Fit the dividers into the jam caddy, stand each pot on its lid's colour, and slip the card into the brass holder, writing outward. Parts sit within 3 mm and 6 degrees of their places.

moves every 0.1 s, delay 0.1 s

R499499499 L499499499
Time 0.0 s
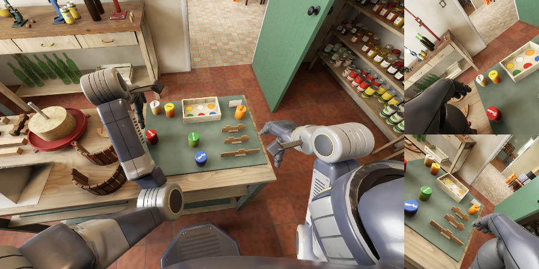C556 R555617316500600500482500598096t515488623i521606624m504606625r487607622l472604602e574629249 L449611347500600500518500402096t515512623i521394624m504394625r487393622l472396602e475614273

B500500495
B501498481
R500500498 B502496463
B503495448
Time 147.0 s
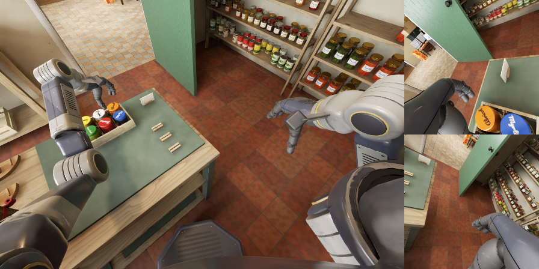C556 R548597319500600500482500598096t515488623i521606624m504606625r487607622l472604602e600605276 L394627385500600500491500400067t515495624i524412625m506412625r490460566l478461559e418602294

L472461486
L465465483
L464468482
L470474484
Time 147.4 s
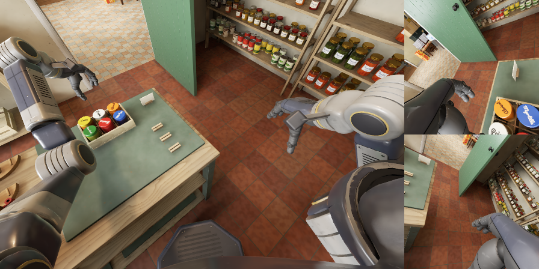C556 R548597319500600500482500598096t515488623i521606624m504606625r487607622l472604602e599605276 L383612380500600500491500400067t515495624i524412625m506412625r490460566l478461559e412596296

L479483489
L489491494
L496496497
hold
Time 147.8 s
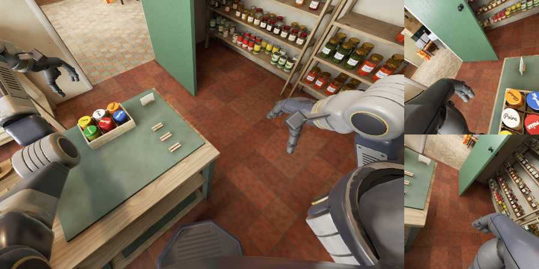C556 R549597319500600500482500598096t515488623i521606624m504606625r487607622l472604602e600605276 L373604375500600500491500400067t515495624i524412625m506412625r490460566l478461559e406591296

hold
B499500495
B498498481
B496497464
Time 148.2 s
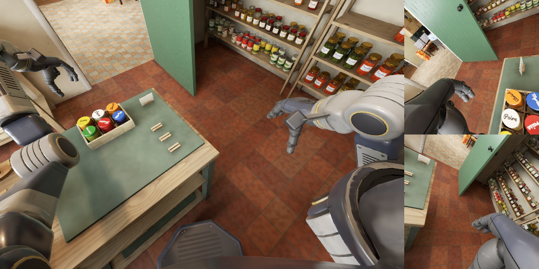C556 R550597318500600500484500599096t515488623i521606624m504606625r487607622l472604602e601605274 L376604377500600500489500401067t515495624i524412625m506412625r490460566l478461559e408591297

B496497456
B496497462
B498498478
L498500499 B501501487
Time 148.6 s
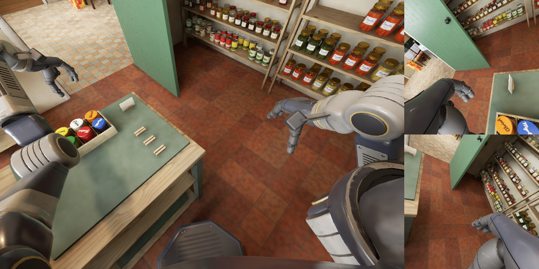C556 R557595314500600500483500599096t515488623i521606624m504606625r487607622l472604602e607604270 L383602372500600500490500400067t515495624i524412625m506412625r490460566l478461559e414589292

B506505479
B510508464
B512510456
B511509461
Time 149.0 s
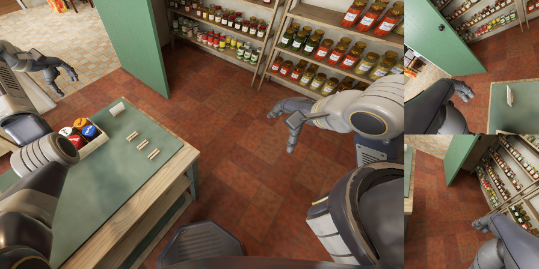C556 R558595315500600500486500599096t515488623i521606624m504606625r487607622l472604602e608604270 L384603377500600500488500401067t515495624i524412625m506412625r490460566l478461559e415589296

B507505478
hold
hold
hold
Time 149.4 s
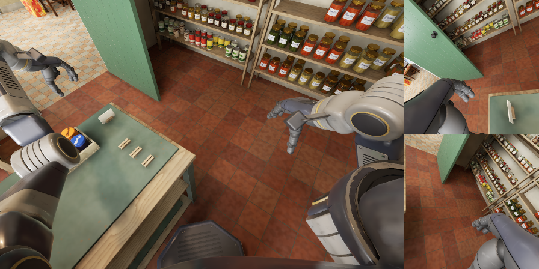C556 R554597316500600500482500598096t515488623i521606624m504606625r487607622l472604602e606606273 L379604372500600500491500400067t515495624i524412625m506412625r490460566l478461559e412591293

hold
hold
hold
hold
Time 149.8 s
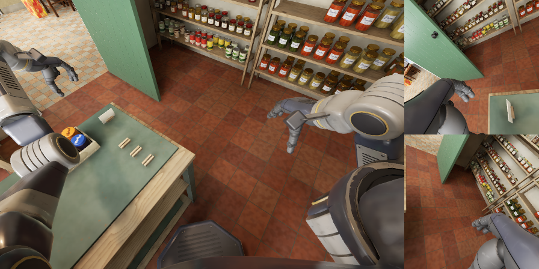C557 R551599314500600500481500598096t515488623i521606624m504606625r487607622l472604602e603608271 L375607368500600500492500400067t515495624i524412625m506412625r490460566l478461559e409593289

hold
hold
hold
Li499499500m500502500
Lt500504501i497494501m499514496
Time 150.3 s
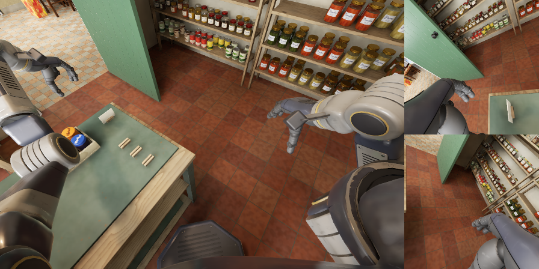C556 R554597317500600500482500598096t515488623i521606624m504606625r487607622l472604602e605606274 L379604374500600500491500400067t515495624i524412625m506412625r490460566l478461559e412591294

Lt500511500i494488500m499536478
Lt500515499i493485499m500540460
Lt500513498i494489498m500527458
Lt501507499i498494499m501509472
